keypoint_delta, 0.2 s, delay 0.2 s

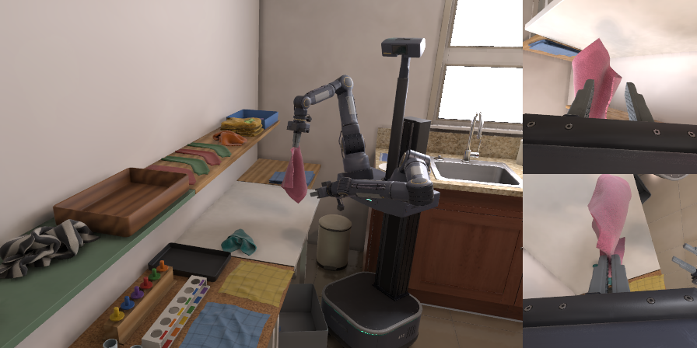R 188 519 1956, -12 98 -17, 81 0 -59, 4. L 278 697 1723, -44 45 78, -86 3 -50, 41. Base. Camera 1670, 0 33 94, 100 -1 0

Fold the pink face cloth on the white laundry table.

R499499500505501497498501502 L494504510511479521516483510 B500500500
